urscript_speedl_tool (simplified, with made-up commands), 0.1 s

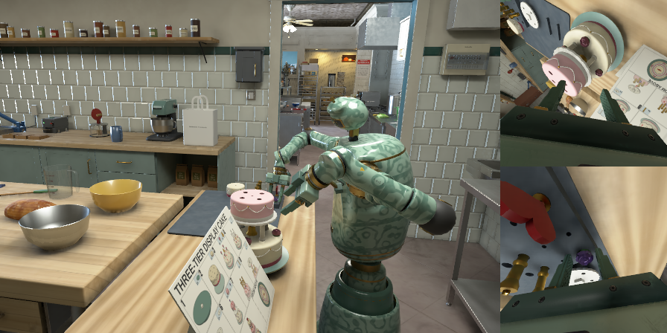R 128 589 1612, -17 92 -35, 90 0 -43, 43. L 114 366 981, -54 69 48, -18 46 -87, 65. Base. Camera 637, 0 26 97, 100 -1 0

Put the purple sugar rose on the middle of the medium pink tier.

right: speedl(in_tool([0.011, 0.001, 0.004, 0.00, 0.00, 0.00]), a=5)
right: rq_move(249)
left: speedl(in_tool([0.000, 0.000, 0.000, 0.00, 0.00, 0.00]), a=5)
left: rq_move(104)
set_base([0.000, 0.000, 0.00])
